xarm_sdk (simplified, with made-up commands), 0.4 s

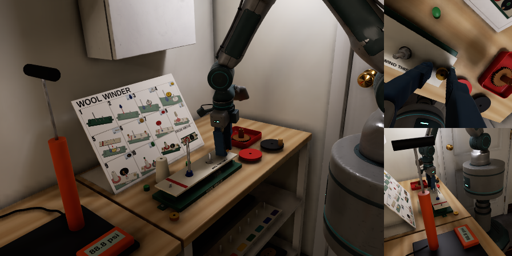R 476 125 64, 4 -12 -99, 31 -94 13, 34. Base. Camera -130 870 517, 66 -65 -37, -71 -70 -6
arm.set_servo_cartesian([475.7, 124.8, 63.5, 172.8, -0.1, 18.5])
arm.set_gripper_position(321)
base.move(0.0, 0.0, 0.0)

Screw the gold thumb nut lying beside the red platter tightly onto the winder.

arm.set_servo_cartesian([475.8, 125.7, 63.3, 172.9, -0.1, 18.3])
arm.set_gripper_position(85)
base.move(0.1, 0.0, 0.0)
